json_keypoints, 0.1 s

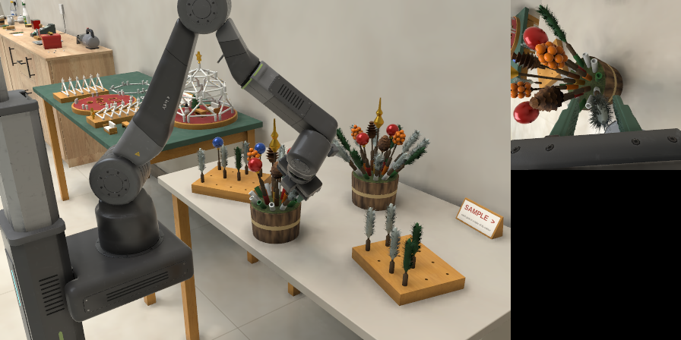R 449 -164 192, 33 62 -71, 20 -78 -59, 48. Base. Camera -312 -1103 756, 52 76 -39, 82 -57 -3
{"arm": {"points": [409.9, -238.5, 276.8, 442.7, -137.2, 211.9, 456.3, -190.1, 171.7]}, "base": [0.0, 0.0, 0.000]}

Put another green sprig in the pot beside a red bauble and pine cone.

{"arm": {"points": [407.2, -251.4, 292.0, 440.0, -150.1, 227.1, 453.6, -203.1, 186.9]}, "base": [-0.2, 0.1, 0.000]}
